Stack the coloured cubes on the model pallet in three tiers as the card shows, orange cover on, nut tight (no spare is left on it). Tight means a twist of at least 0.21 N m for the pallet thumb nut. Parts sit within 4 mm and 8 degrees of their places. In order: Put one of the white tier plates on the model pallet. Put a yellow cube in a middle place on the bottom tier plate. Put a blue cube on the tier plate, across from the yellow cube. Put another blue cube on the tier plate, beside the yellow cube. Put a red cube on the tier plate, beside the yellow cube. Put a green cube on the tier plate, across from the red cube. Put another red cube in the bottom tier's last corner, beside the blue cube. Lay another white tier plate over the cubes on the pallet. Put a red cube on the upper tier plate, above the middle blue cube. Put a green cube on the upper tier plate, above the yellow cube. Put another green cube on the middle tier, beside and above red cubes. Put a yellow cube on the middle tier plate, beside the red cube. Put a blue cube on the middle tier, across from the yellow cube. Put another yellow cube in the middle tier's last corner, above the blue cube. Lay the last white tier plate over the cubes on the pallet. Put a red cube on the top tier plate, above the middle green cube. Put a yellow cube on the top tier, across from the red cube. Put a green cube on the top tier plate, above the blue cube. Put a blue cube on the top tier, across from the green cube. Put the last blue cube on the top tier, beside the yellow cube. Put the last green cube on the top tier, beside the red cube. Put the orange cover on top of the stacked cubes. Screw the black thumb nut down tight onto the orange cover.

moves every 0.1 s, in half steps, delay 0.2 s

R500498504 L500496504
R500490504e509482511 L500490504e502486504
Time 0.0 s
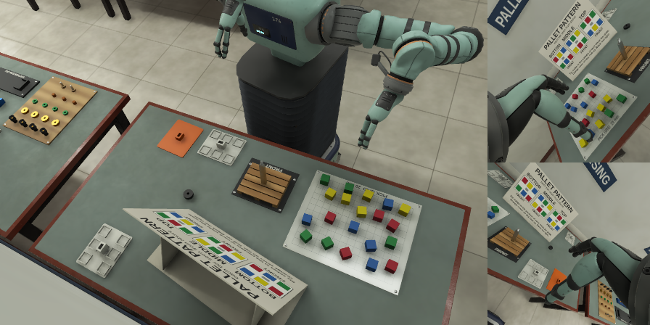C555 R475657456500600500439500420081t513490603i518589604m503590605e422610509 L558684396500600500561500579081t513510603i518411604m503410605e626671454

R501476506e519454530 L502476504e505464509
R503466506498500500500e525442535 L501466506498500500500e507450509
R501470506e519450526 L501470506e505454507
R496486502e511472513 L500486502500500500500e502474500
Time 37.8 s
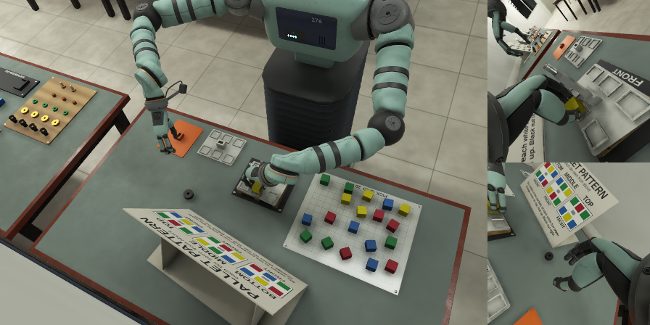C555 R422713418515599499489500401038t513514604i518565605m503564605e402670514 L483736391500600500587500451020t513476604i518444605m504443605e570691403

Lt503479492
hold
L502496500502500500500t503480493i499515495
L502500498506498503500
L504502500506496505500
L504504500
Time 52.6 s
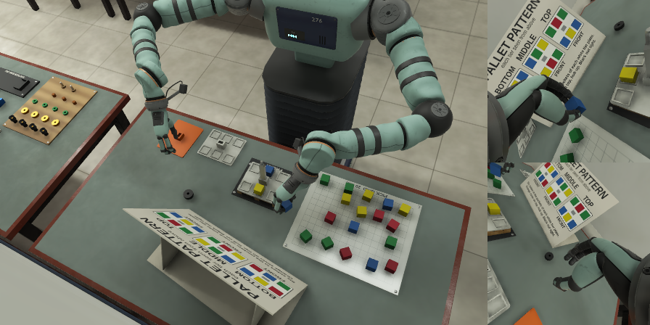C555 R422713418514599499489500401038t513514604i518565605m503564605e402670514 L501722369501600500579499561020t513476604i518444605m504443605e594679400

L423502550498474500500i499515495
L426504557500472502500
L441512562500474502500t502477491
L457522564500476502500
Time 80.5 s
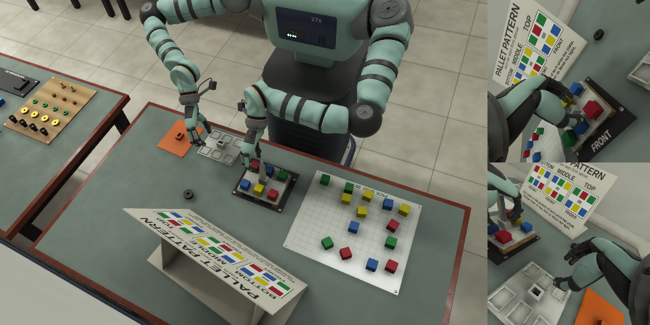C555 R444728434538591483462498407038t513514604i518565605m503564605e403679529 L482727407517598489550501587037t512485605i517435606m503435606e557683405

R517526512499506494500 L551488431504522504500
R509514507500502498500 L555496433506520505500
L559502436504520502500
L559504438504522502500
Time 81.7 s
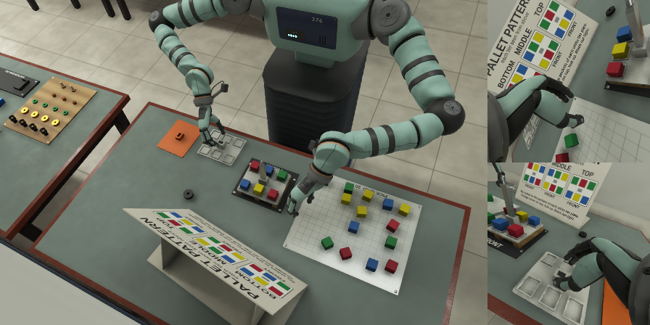C555 R452737439544587477454500411038t513514604i518565605m503564605e406689534 L515726366506600494584498554038t512486605i518435606m503435606e603681402

L546508458502516502500
L546512458502516502500
L544512458504516502500
L544514458504516502500
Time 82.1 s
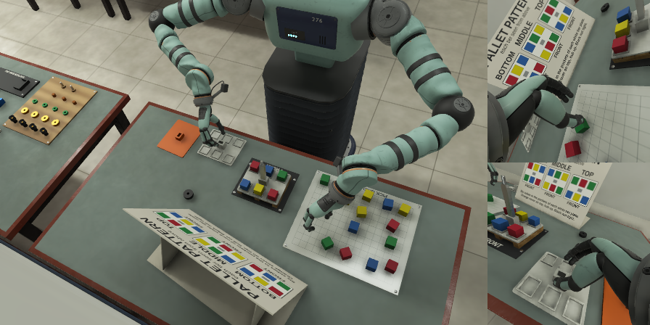C555 R452737439544587477454500411038t513514604i518565605m503564605e406689534 L525729356504600496590498543038t512486605i518435606m503435606e608681404

L544516458502516502500
L542518462502514502500
L535520467502512500500
L526522479500510500500
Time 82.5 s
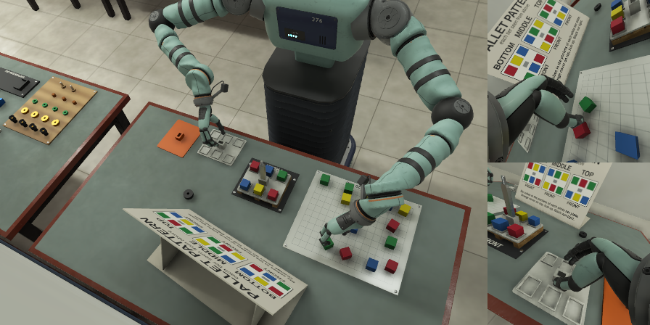C555 R452737439544587477454500411038t513514604i518565605m503564605e406689534 L535732346501600499595499531038t512486605i518435606m503435606e608684404

L515520489500506500500
L506510497
hold
L502496502
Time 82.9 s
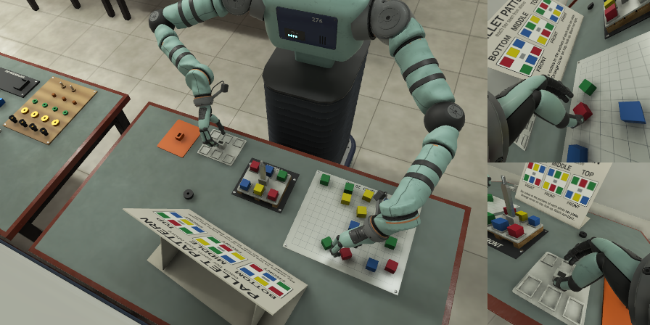C555 R452737439544587477454500411038t513514604i518565605m503564605e406689534 L541738340500600501597500524038t512486605i518435606m503435606e604687404

hold
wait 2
R502514500t500505500i500494500m500494500
R504530500t500511500i500489500m500488500
R502528502498502500500t500512500i500488500m500487500
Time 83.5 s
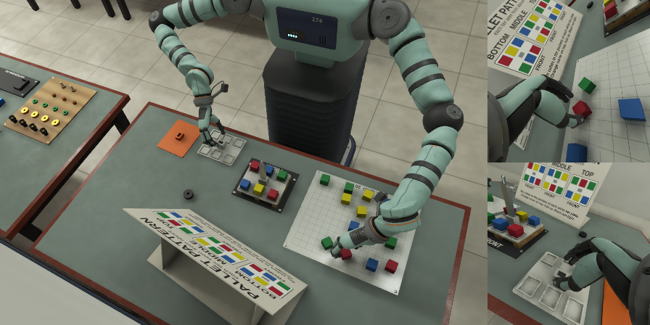C555 R452737439544587477454500411038t513514604i518565605m503564605e406689534 L541738340500600500597499524038t512486605i518435606m503435606e604687404

R500520502t500510501i500494500m500494500
R502510502500500500500t500503501i500495500m500496500
R502502502t500505498i500495498m500496498
Rt502521491i499485494m501491496
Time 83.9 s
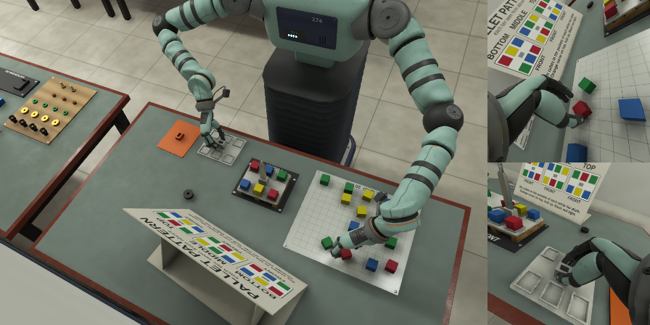C555 R452743439544587476453500412017t513524605i518554606m503553606e408694535 L541738340500600500597499524038t512486605i518435606m503435606e604687404

Rt504531484i499479490m501488494
Rt503529486i499482492m501490495
Rt504530485i500480491m500489495
Rt504531485
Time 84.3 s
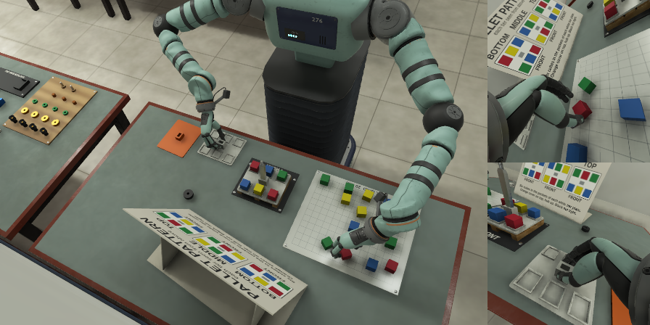C555 R452744439544587477454500411013t513526604i515551604m504551605e408694535 L541738340500600500597499524038t512486605i518435606m503435606e604687404

R500496500t503530485i498481491
R500492500t503528487i496483492
R500488502t503525489i494486494m500490496
R502476500t504523490i493488495m500491496
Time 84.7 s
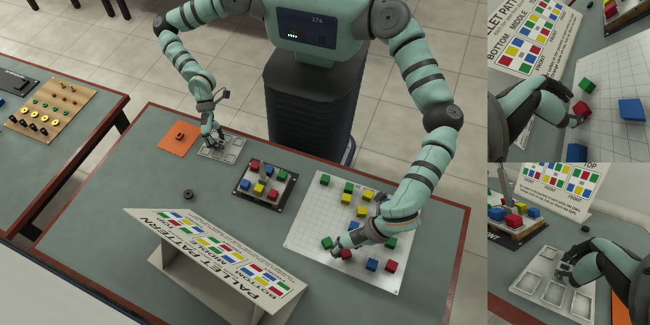C555 R452744439544587477453500411013t513525604i524549604m504552605e408694535 L541738340500600500597499524038t512486605i518435606m503435606e604687404

R507458495t504521491i496488495
R516440478t504520492m501492496
R524426458m501493497
R534422445500498500500t504523491i499485494m501492497
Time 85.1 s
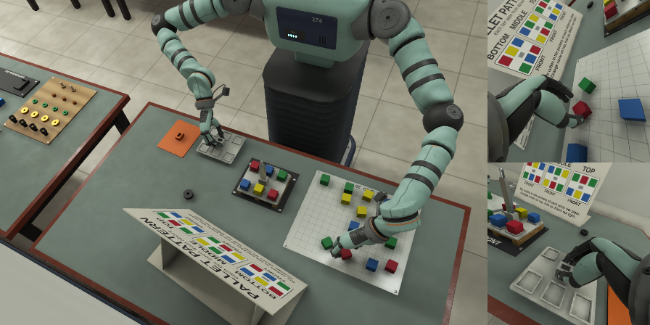C555 R452739438544587477453500412013t512526604i517551605m503552605e407692534 L541738340500600500597499524038t512486605i518435606m503435606e604687404

R538424440t504525489i499484493
R539428436t504526489i500483493m500491496
R541430436t503526489
R545432436i500483493
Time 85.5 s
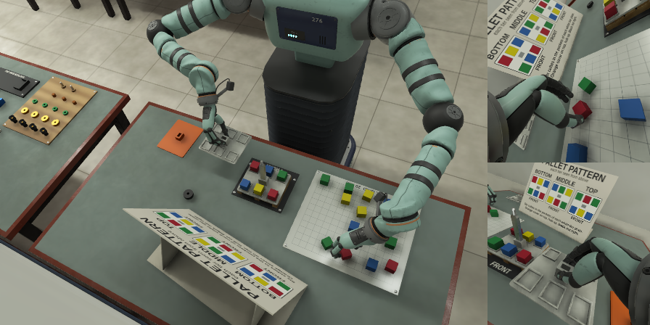C555 R459723427544587477454500411013t513525604i516551605m504551605e406689518 L541738340501600500597499524038t512486605i518435606m503435606e604687404

R551436435498498500500
R557448437
R562462444t503525490i498484494m501492497
R565480454
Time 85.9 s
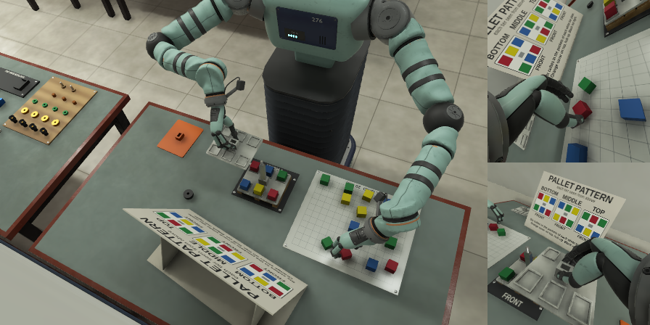C555 R469709411544587478455500411013t513525604i518551605m503551605e410686496 L541738340501600500597499524038t512486605i518435606m503435606e604687404

R562496466
R548506479t502523490
R531510489t502521491i501484493m500492496
R514504497
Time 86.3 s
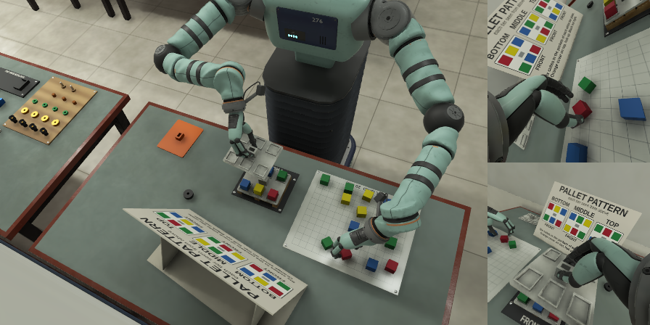C555 R483704400544587478455500411013t514526604i516552605m504551605e420685480 L542738340500600500597499524038t512486605i518435606m503435606e604687404

R504500502t502520492i500485494m500493497
R500498504500498500500t502522491
Rt502524490i499485494m500493497
Ri500484494
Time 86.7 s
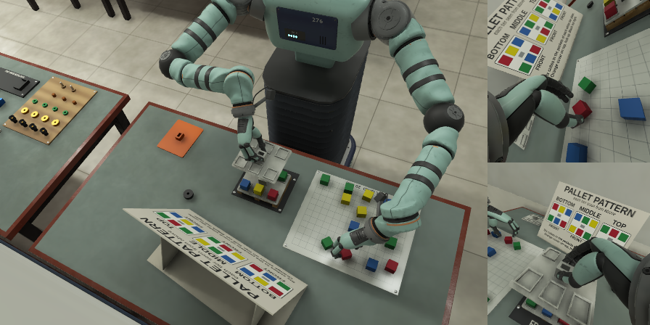C555 R488706398544587477455500411013t513525604i518551605m504551605e423687476 L542738340500600500597500524038t512486605i518435606m503435606e604687404

Rt502524490i500484493m500492496
hold
R498496504
hold
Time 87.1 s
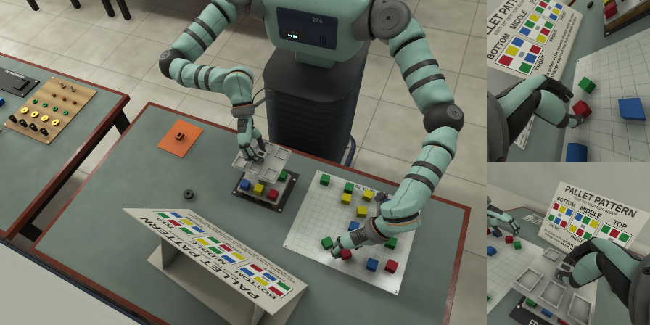C555 R488706398545587478456500410013t513526603i517552605m503551605e423687477 L542738340500600500597500524038t512486605i518435606m503435606e604687404

hold
Rt503525489i500483493m501492497
hold
hold
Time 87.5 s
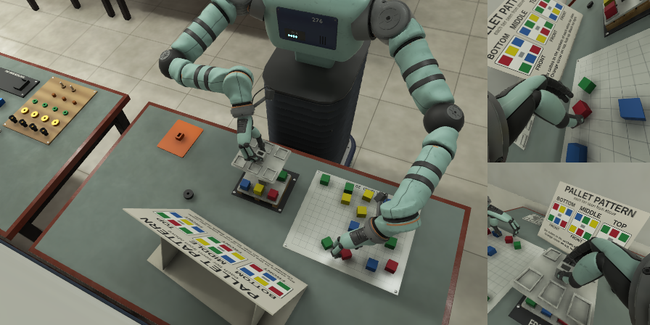C555 R487706398545587478456500410013t513526603i517552605m503551605e423687477 L542738340500600500597500524038t512486605i518435606m503435606e604687404

R500496502490494501500
R500496500480488502500
R500500502486492503500
R500504502t502524490
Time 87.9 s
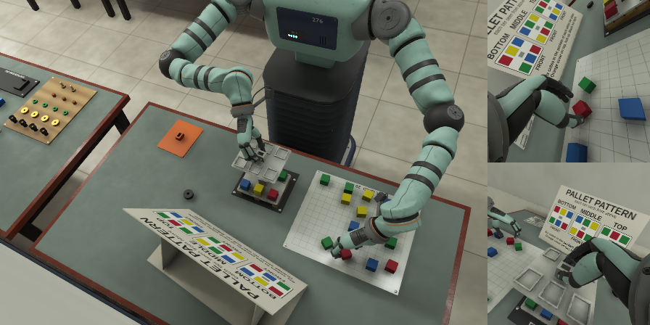C555 R488706398545586475459495409013t513526603i516552605m503551605e422687478 L542738340500600500597500524038t512486605i518435606m503435606e604687404

R500508502
R500510502
R500514504
R500516504
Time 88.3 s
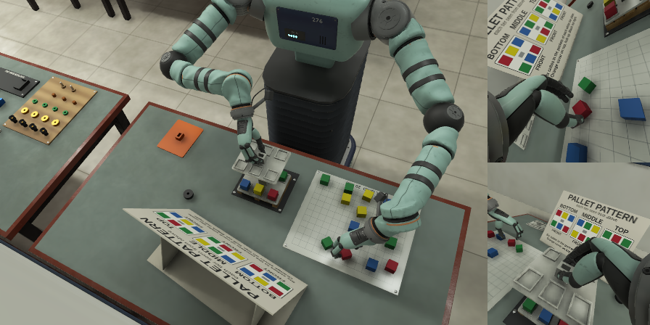C555 R488708398545585472461491408013t513526603i516552605m503551605e422690480 L542738340500600500597500524038t512486605i518435606m503435606e604687404

R500516504
R500518502
R500522502
R500528502
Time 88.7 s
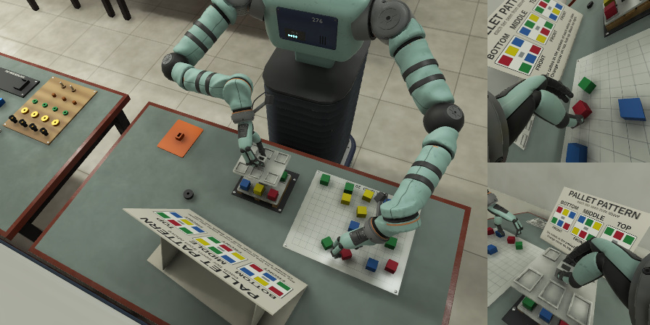C555 R488712398545585472461491408013t513526603i516552605m503551605e423693481 L542738340500600500597500524038t512486605i518435606m503435606e604687404

R500536502e503518510
R500544504t501523490i501484493e503520512
R500546504
R500542502
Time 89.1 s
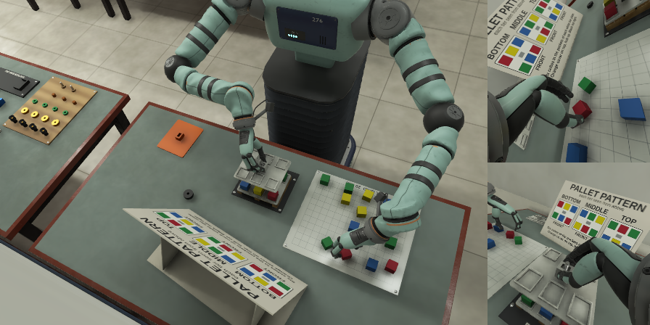C555 R488720398545585472461491408013t513526603i516552605m503551605e424697482 L542738340500600500597500524038t512486605i518435606m503435606e604687404

R500530502i498486494m500492496
R500520502
R500510502
R500504502
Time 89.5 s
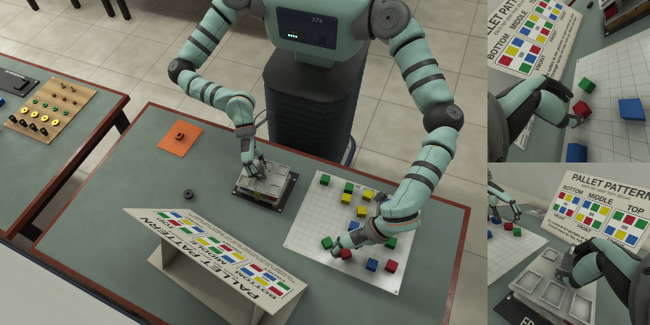C555 R488730398545585473461491408013t512525603i518551605m503551605e425702485 L542738340500600500597500524038t512486605i518435606m503435606e604687404

R500502502t503525490i499484494
R498500502
hold
R500498502
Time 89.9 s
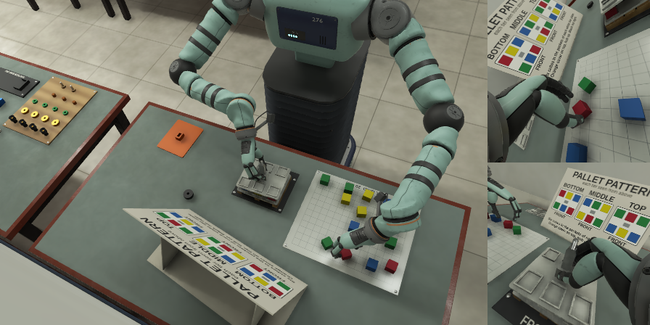C555 R488731398545585472461491408013t512525603i518551605m503551605e425703485 L542738340500600500597500524038t512486605i518435606m503435606e604687404

hold
Rt502524491i498485494
Rt502518494i499489496m501494498 L500498502t500497500i500503500m500503500
R500498502t500506498i500496499m500498499 L500508502t500491500i500509500m500509500
Rt500499500i501500500m500501500 L498520504t500495499i500503499m500502499
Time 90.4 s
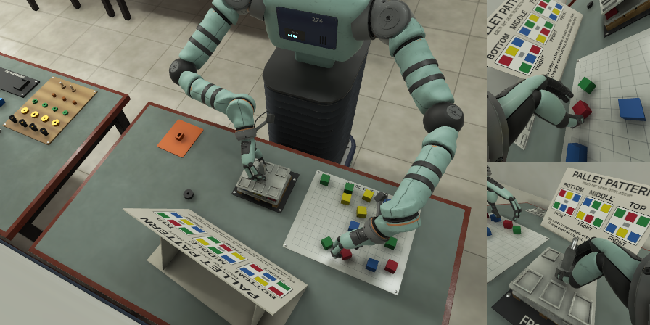C555 R488731398545585472461491409013t513525604i518551605m503551605e425703485 L542738340500600500597500524038t512486605i518435606m503435606e604687404

Rt500499500i500501500 L498522504t502481495i499512497m501506498
Rt500499500i500502500m500502500 L500518504t500498500i500504500m500504500
R500496502t500498500i500502500m500502500 L500508502t500504501i500498501
R500494502t500495500i500506500m500507500 L500502502498500500500t501491498i500506498m500502499
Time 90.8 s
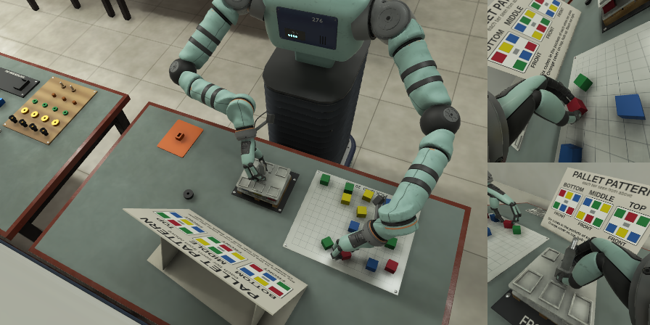C555 R487731398545585472461491409017t513523604i519553605m503553605e425703486 L541743340500600501597500524022t513476603i518442604m504441604e603689404

R500492502t500489500i500510500m500511500 Lt503472489i499517494m500506497
R498490504t500492501 L500494504t505460478i499525489m501510495
R491486505500498500500i499506500 L500492504t505463479m501511495
R479480508500498502500 L500488502t506463479i499527488m501514495
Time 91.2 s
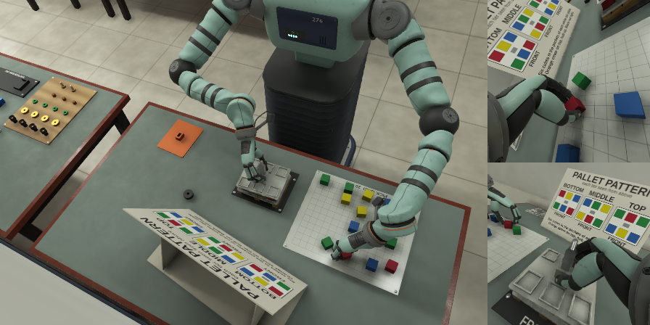C555 R487730398545585472461491409032t513516604i519561605m503561605e425703485 L541744340500600500597500524020t513475603i518443605m503443605e603690405

R454474515503494506500 L500474504t505464480
R431470523507492511500 L497460508t505466481i499526489m500513495
R417470530507490513500 L488454523500506500500t504468484i498522491m499512495
R408472531507488515500e450434541 L478454542500512500500t505472487i497519493m499511496
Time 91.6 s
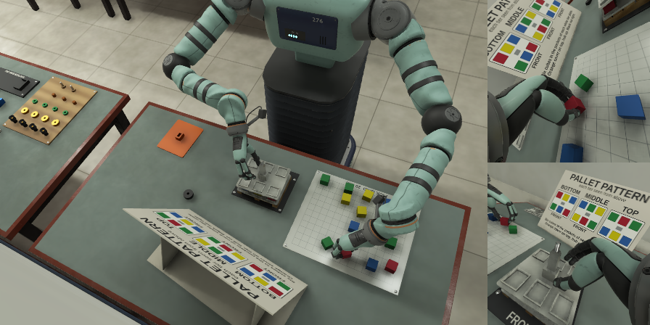C555 R480726400542587475464491407038t512513605i518564605m503564605e421699488 L541741340500600500597500524019t512474603i520444605m505443605e604689404

R406472531509488515500 L465456563500516500500t504474489i497517494m500510496
R406472531509488515500 L456462580502520502500t504477491i497516495m500509497
R407472529508488517500 L453468588502522502500t504478492i499515495m500508497
R407474529508490517500 L451470591502522500500t503479492
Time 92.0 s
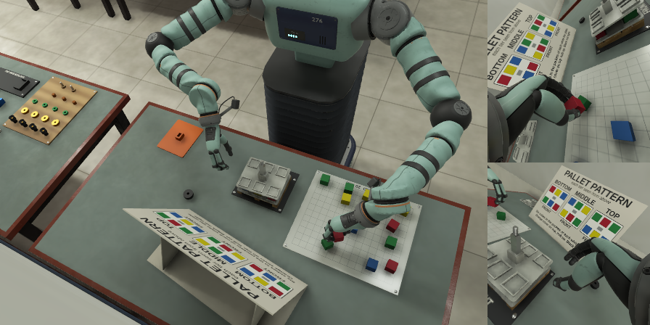C555 R459721407534593484473493404038t512513605i518564605m503564605e410685497 L535731351500600499599500514019t512475604i518443605m503443605e608685405

R409476529509490515500 L449474591502524500500e494490495
R411476529509488515500 L449476591502524500500i500515496m501507498
R417478528509490515500 L447478591502522500500t503477491i500516495
R427482525507492513500 L445480591502522502500t503476490i500517494m501508497
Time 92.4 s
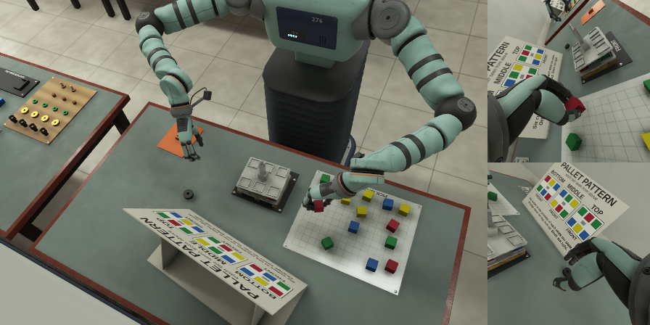C555 R438716413524597492482496402038t512513605i518564605m503564605e404673508 L524726370500600499600500497019t513475604i517443605m503443605e610683405

R446486519505494511500 L445480589502524502500
R465490512503496506500 L441484586502524500500
R483494506 L436490580502522500500i499516495
R498496502502500502500 L432498572502522500500
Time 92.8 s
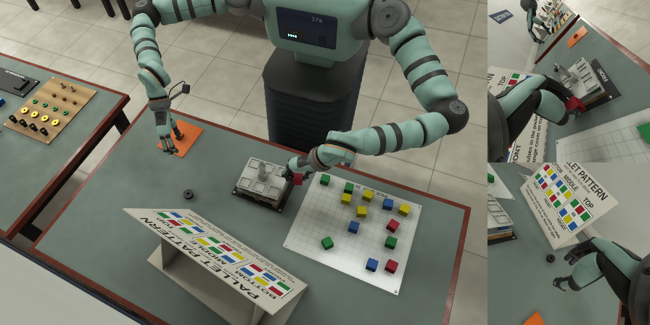C555 R423713418516599497488499401038t512513605i518564605m503564605e402667514 L511722390500600499598500480019t513475604i518443605m504443605e605682403

L434510556500520502500
L440522540500516502500
R502496502 L457526526500512500500
L478524514500508500500
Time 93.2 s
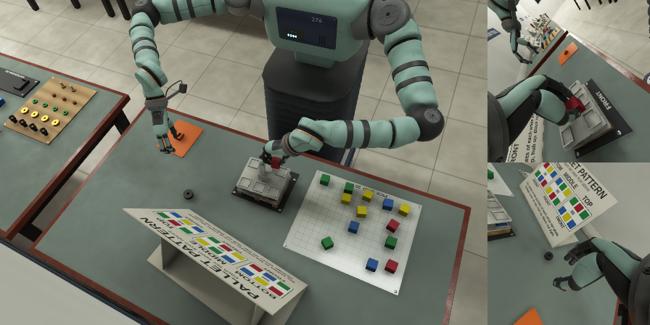C555 R422712418515599498489500401038t512513605i518564605m503564605e402666515 L496724404500600500593500464019t513475604i519443605m504443605e591685401

L493512505
L502502502500500502500
hold
hold
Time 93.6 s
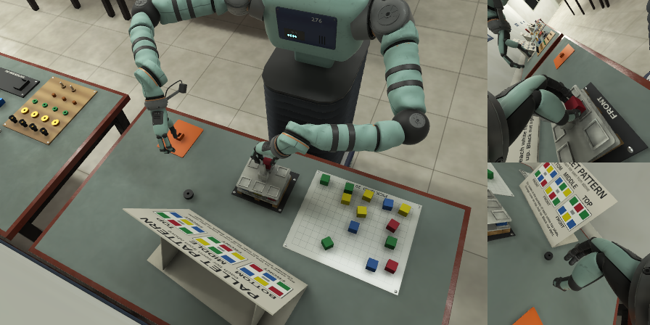C555 R422712418515599498489500401038t512513605i518564605m503564605e402666515 L491728407500600500592500460019t513475604i519443605m504443605e584689401

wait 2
R504496500
L504496498
R504498500
hold
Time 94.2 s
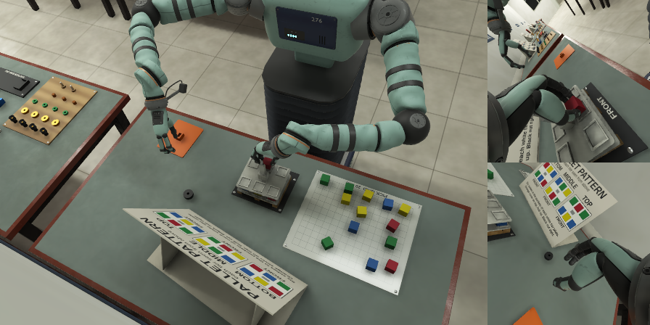C555 R422712418515599498489500401038t512513605i518564605m503564605e402666515 L492728407500600500592500460019t513475604i519443605m504443605e585689402

hold
hold
L502502500504502502500
L502506500506504505500
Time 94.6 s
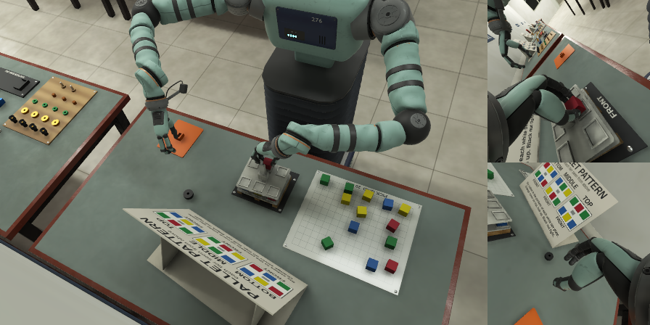C555 R422712418515599498489500401038t512513605i518564605m503564605e402666515 L492728406500600500592500460019t513475604i519443605m504443605e585689402

L502506500
L502506500502500500500
L502506502
L502504502
